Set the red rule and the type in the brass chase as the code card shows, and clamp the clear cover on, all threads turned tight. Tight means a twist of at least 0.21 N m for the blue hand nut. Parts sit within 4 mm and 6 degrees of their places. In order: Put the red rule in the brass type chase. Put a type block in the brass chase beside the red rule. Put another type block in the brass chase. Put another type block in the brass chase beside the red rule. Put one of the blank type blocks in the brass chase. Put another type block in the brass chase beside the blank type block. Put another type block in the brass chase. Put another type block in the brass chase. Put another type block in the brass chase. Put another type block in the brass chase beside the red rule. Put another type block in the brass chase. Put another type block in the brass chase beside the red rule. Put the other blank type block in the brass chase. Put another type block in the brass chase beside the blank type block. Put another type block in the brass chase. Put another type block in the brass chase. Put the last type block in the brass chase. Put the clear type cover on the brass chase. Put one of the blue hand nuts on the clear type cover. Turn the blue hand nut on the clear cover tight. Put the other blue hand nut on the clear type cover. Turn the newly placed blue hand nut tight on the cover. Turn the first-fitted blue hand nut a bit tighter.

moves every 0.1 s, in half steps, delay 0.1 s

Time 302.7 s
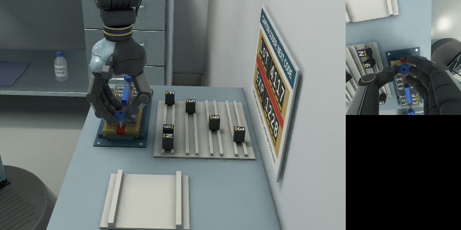C531 R474625460500600500404500529023t500478675i530517676m500524678r470517677e441475535

R499498499499592499500
R499498499500592500500
R499498499500592500500t500506498
R499498499500590500500m500493498
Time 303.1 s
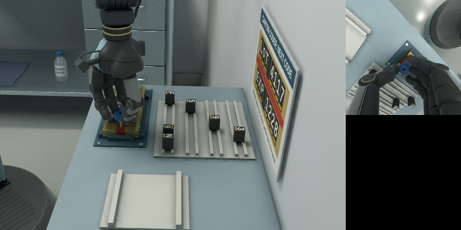C531 R474624459500600500443500582023t500479675i530517676m500524678r470517677e444481543

R499498501500588500500i500500501m500492498
R500498500500588500500t500505499
R500498500500588500500m500493498r500501500
R499498501500588500500m500493498
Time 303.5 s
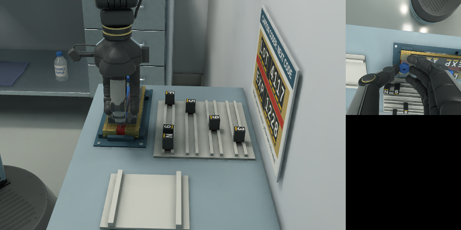C531 R474624459500600500505500600023t500478676i530517677m500524678r470517677e447487548

R500500500499588499500t500504499i500501500m500495499r500501501
R500500500499586499500t500502499i500502500m500496499r500502501
R499500501500586500500e509532524
R500500500500588500500t500501500m500497499
